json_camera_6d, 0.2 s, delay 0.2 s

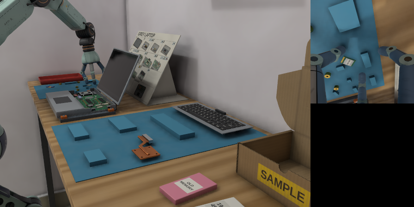R -309 -117 1567, 15 96 22, 93 -5 -38, 74, tips 0 -46 147, 39 22 147, -39 22 147. Base. Camera 345, -2 -96 -28
{"arm": {"position": [-0.309, -0.117, 1.567], "rotation": [0.350, -0.259, 0.900, 0.925, -0.053, -0.375], "gripper": 0.074, "thumb": [0.000, -0.046, 0.147], "index": [0.039, 0.022, 0.147], "middle": [-0.039, 0.022, 0.147]}, "base": [0.000, 0.000, 0.000]}

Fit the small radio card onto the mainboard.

{"arm": {"position": [-0.320, -0.123, 1.559], "rotation": [0.206, -0.269, 0.941, 0.972, -0.057, -0.229], "gripper": 0.049, "thumb": [0.000, -0.033, 0.134], "index": [0.028, 0.016, 0.133], "middle": [-0.026, 0.016, 0.132]}, "base": [0.000, 0.000, 0.000]}
